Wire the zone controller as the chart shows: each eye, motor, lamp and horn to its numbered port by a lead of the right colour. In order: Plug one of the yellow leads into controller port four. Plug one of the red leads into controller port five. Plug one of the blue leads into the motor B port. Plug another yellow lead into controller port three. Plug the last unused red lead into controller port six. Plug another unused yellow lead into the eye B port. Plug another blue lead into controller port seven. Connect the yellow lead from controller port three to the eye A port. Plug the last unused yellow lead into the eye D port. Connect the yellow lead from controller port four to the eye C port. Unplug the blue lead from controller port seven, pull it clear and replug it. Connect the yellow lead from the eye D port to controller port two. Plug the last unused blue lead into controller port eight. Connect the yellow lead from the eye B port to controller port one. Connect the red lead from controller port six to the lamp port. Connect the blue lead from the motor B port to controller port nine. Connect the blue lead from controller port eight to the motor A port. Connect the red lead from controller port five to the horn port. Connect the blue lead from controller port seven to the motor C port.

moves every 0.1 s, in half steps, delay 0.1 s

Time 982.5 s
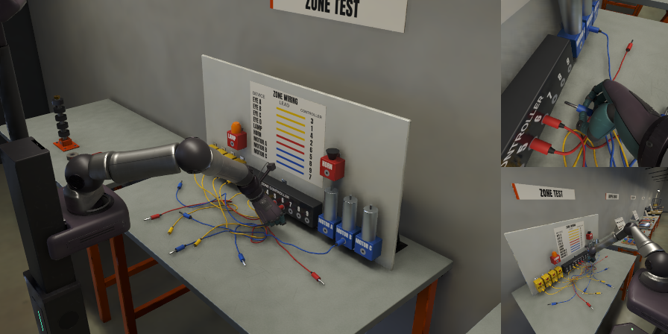C526 R519756658519584551562530428003t518533607i518557609m507545562r490544555l478543550e459656584

R475426483496516472500e484448499
R477410487504524466500
R478398491509530463500t499511494i503486491m500500501l501499501
R481394491510530461500t499513492i503484489
R483388493510530461500t500516490i504482487e479448508
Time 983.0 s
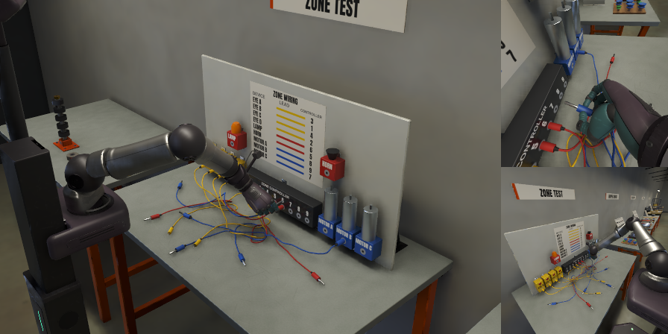C526 R516738655546576546555517418003t518533607i519557609m507545562r490544556l478542551e455645584

R484382491509528460500t500518489i504481485e478450510
R488374489508526461500t501520487i504479483e474446511
R492366488505524464500t501522486i505477482e468440509
R498362485503520470500
R503360481503518476500
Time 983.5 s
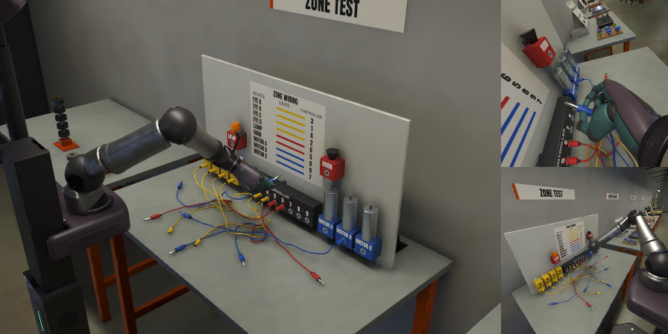C526 R515711652571558539542509410003t518533607i518557609m507545563r490544556l478542551e449632585

R506360478500516479500
R507360480500514482500t501518489i505480485e450436493
R506360481500512482500t500514492i503484489m500500499r500500499l500501499e449442492
R507360480500512482500t500510494i503487491e449446492
R509360478499512480500e446448495
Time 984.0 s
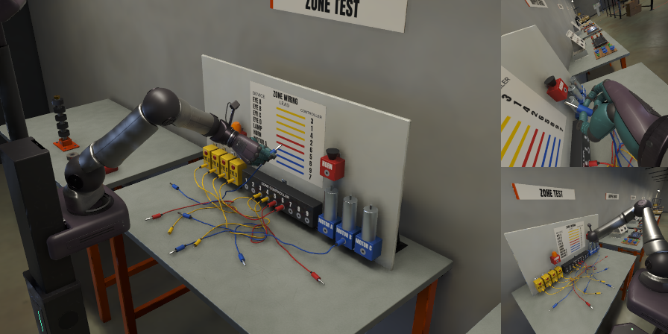C526 R517682648582547532534504406003t517533607i519557609m507545562r490544555l478543550e438619584

R510360477498510482500e446450495
R514362469498510485500
R518364462499510486500
R520368454501508490500
R523376451501508493500
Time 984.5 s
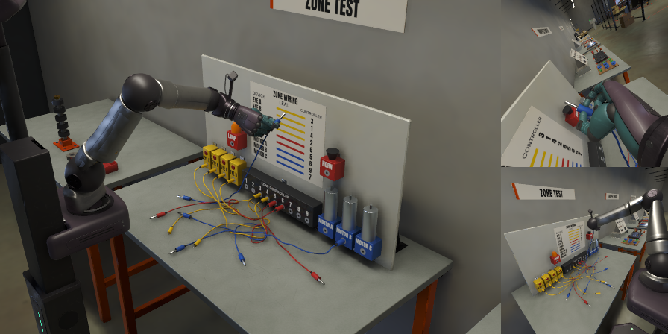C526 R521654641589538525527500404003t517533607i518557609m507545562r490544555l478543550e426609582

R516412461e465480485
R509452478
hold
hold
hold
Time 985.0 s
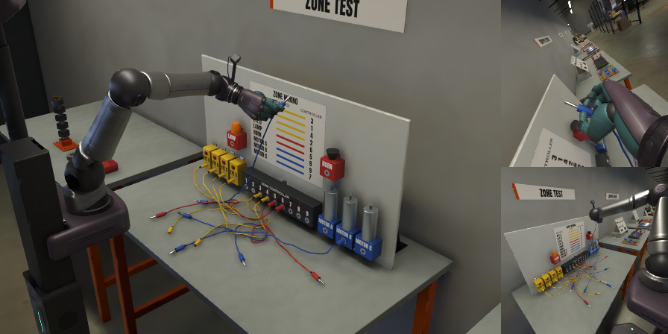C526 R524642636590537523525500403003t517533607i518557609m507545562r490544555l478543550e421606580

hold
hold
R497498497
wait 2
R507460474500502500500
R517420454500504497500
R525386436
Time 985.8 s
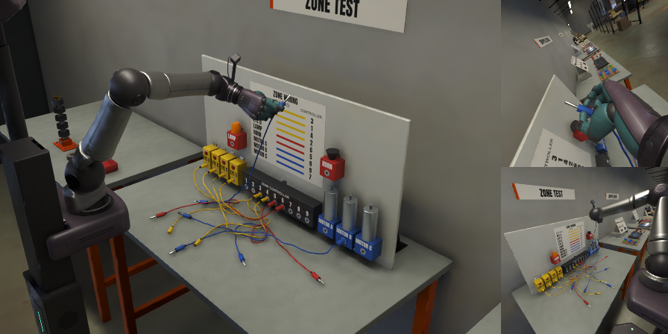C526 R524640635590537523524500403003t517533607i518557609m507545562r490544555l478543550e419605579

R527378433500506497500e466486484
R529376432500506497500e476492484
R529386435500506497500
R520418451t499512493i503485489m500500501r500500501l501499501
R510454471t500514492i504483488
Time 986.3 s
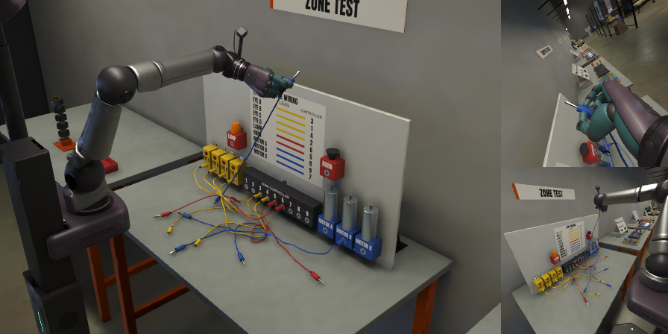C526 R531616621592535519521500402003t518533607i518557609m507545562r490544555l478543550e414603576

Rt500516490i504481486
R498494496501500499500t501518489i504480485
Rt501521487i505478483
R497498497t502521486i506477481
hold
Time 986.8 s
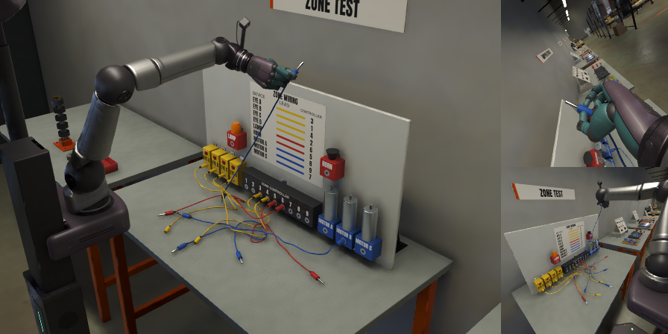C526 R532612619592535519520500402003t517533607i518557609m507545563r490543556l478542551e413603576

hold
Ri505478482
hold
hold
hold
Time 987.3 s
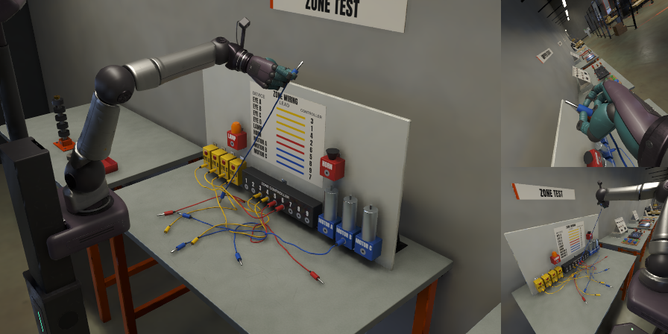C526 R532612619592535519520500402003t518533607i519557609m507545563r490543556l478542551e413603576

hold
hold
hold
hold
hold
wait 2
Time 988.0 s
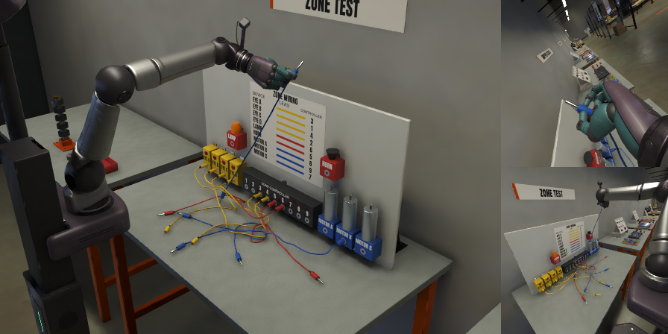C526 R532612619592535519520500402003t518533607i519557609m507545563r490543556l478542551e414603576

hold
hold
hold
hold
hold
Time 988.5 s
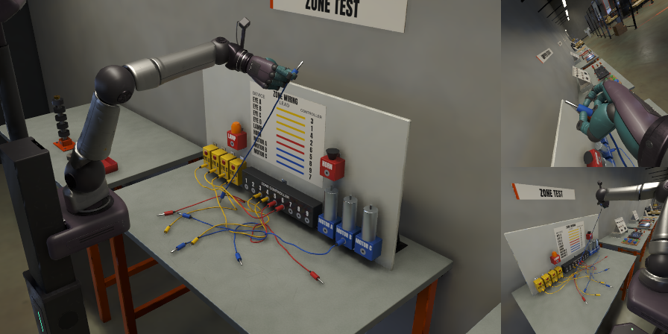C526 R532612619592535519520500402003t518533607i519557609m507545563r490543556l478542551e414603576

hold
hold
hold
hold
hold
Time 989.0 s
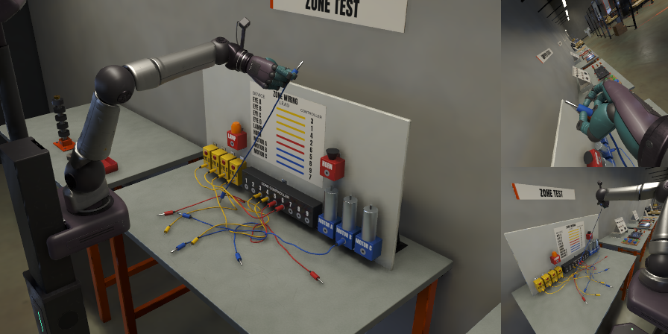C526 R532612619592535519520500402003t518533607i519557609m507545563r490543556l478542551e414603576

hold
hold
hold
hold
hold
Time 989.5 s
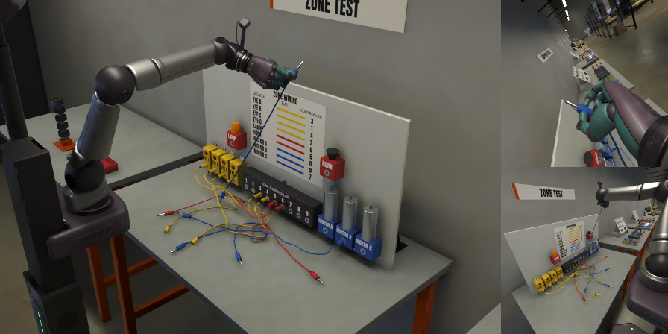C526 R532612619592535519520500402003t518533607i519557609m507545563r490543556l478542551e414603576

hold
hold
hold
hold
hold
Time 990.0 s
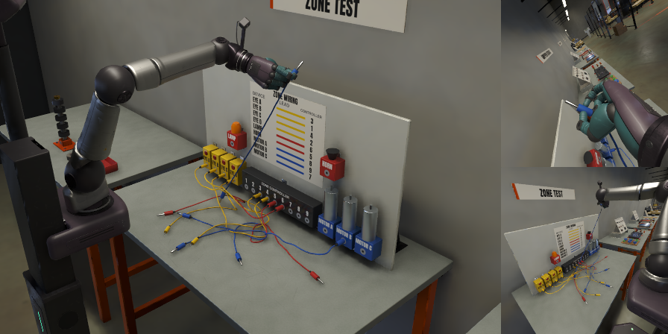C526 R532612619592535519520500402003t518533607i519557609m507545563r490543556l478542551e414603576

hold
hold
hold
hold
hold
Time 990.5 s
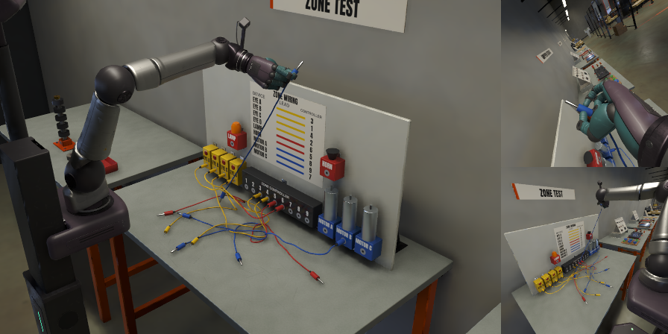C526 R532612619592535519520500402003t518533607i519557609m507545563r490543556l478542551e414603576

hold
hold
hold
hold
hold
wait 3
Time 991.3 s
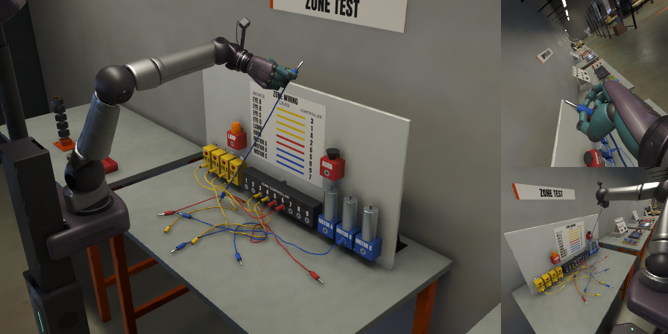C526 R532612619592535519520500402003t518533607i519557609m507545563r490543556l478542551e414603576

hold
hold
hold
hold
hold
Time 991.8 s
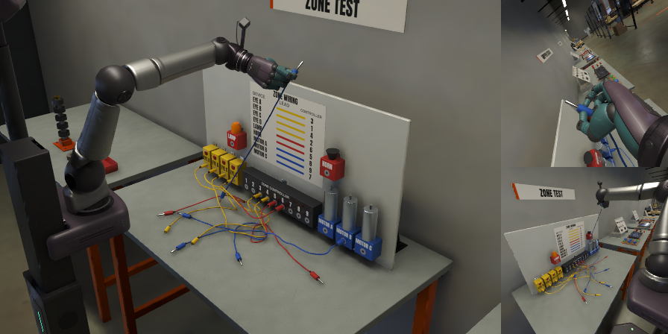C526 R532612619592535519520500402003t518533607i519557609m507545563r490543556l478542551e414603576

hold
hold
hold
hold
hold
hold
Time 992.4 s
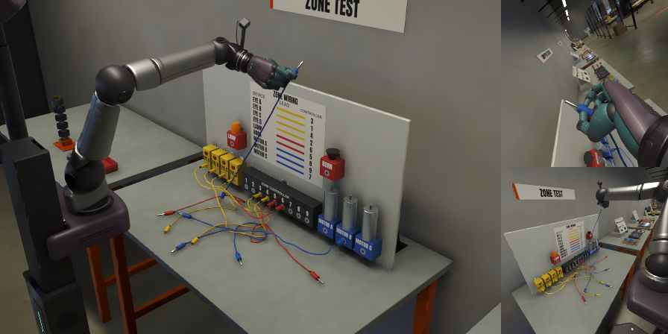C526 R532612619592535519520500402003t518533607i519557609m507545563r490543556l478542551e414603576

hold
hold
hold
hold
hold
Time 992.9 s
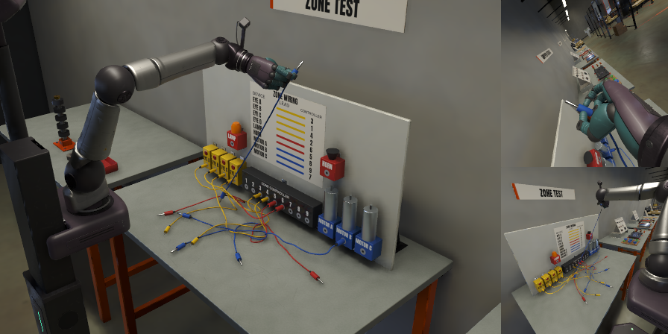C526 R532612619592535519520500402003t518533607i519557609m507545563r490543556l478542551e414603576

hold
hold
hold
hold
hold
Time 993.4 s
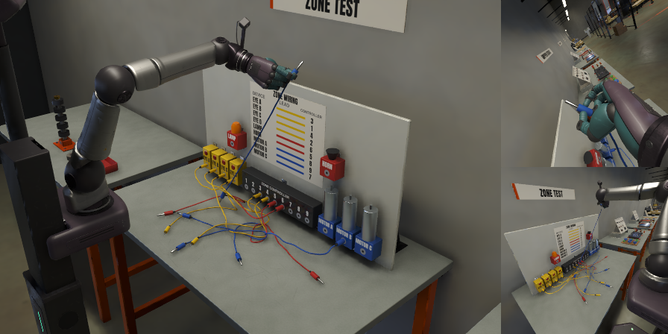C526 R532612619592535519520500402003t518533607i519557609m507545563r490543556l478542551e414603576

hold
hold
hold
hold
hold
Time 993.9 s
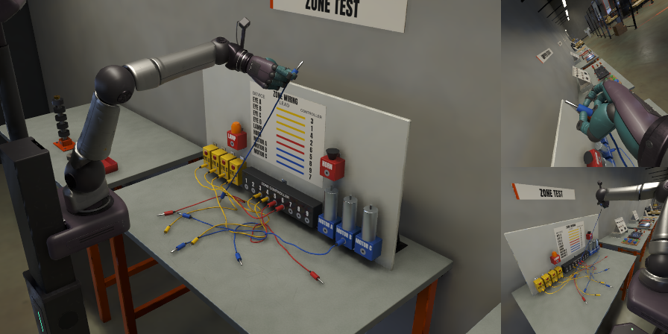C526 R532612619592535519520500402003t518533607i519557609m507545563r490543556l478542551e414603576

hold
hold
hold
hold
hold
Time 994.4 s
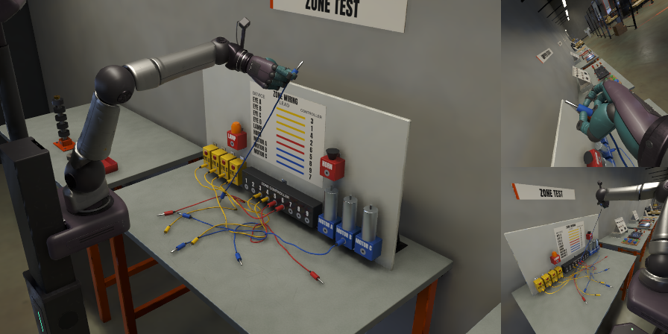C526 R532612619592535519520500402003t518533607i519557609m507545563r490543556l478542551e414603576

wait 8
R498500496
R506514484500502503500
R515534468498504506500
R525554450498506509500
R533566439498508511500
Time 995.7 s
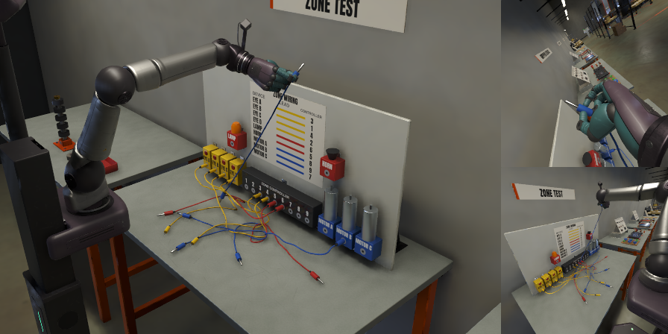C526 R533615616591536517519500402003t518533607i519557609m507545563r490543556l478542551e415604575

R538576430499510513500
R541582424499510513500
R541586421499510513500
R541588421498510514500
R537590423498510514500t500517490i504480484r500500499e538540472
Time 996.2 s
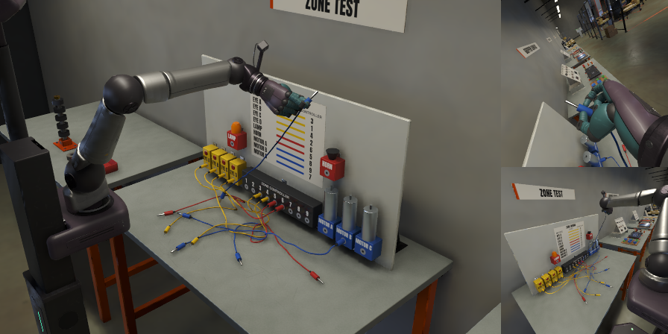C526 R542632601589545511512500401003t518533607i519557609m507545563r490543556l478542551e421610570

R534592426498510514500t499512493i503484488m500500499l500501499
R530594427499510516500t499508496i503487491
R527596430499508516500
R523600432499508516500t499509495
R521602431499508516500
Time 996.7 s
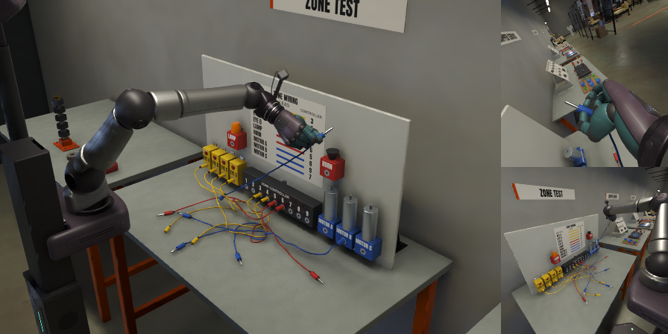C526 R549653586584554505506500400003t517533607i518557609m507545562r490543555l478543550e429618565

R520602432499508516500
R521600431499508516500t500511494i504485489m500500501r500500501l500499501e534550477
R523596429499508516500t500514492i504483487e534554477
R527592425501508514500t501516491i505481486
R532584419499508513500t501518489i505479483
